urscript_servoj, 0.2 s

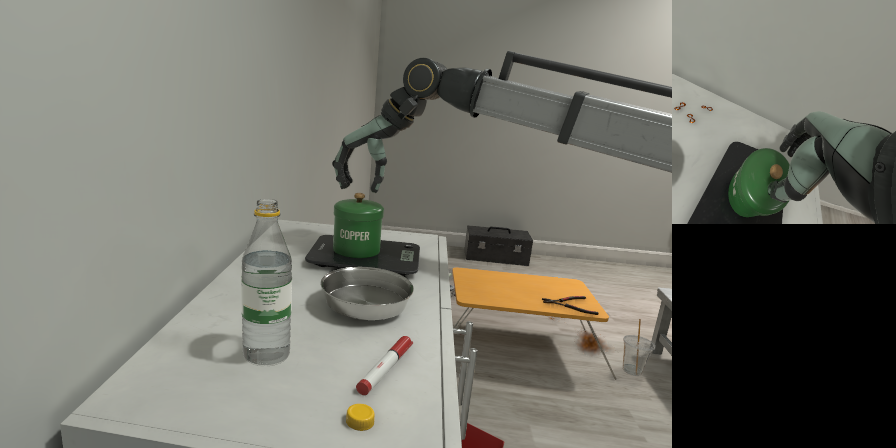R joints 19 100 159 127 5 -63 -7, 799 -229 159, 0 0 -100, 98 -21 0, 47, tips 15 16 124, 21 78 125, 4 78 125, -12 79 122. Torso joints 528. Camera 677 746 372, 16 -94 -29, -98 -18 4
servoj([0.3326, 1.7517, 0.159, 0.127, 0.0817, -1.1079, -0.1277])
rq_move(129)
set_thumb([0.015, 0.016, 0.124])
set_index([0.021, 0.078, 0.125])
set_middle([0.004, 0.078, 0.125])
set_ring([-0.012, 0.079, 0.122])
set_torso([0.528])

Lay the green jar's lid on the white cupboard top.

servoj([0.3326, 1.7250, 0.157, 0.125, 0.0829, -1.0805, -0.1301])
rq_move(151)
set_thumb([0.015, 0.020, 0.124])
set_index([0.021, 0.073, 0.125])
set_middle([0.004, 0.073, 0.125])
set_ring([-0.012, 0.074, 0.122])
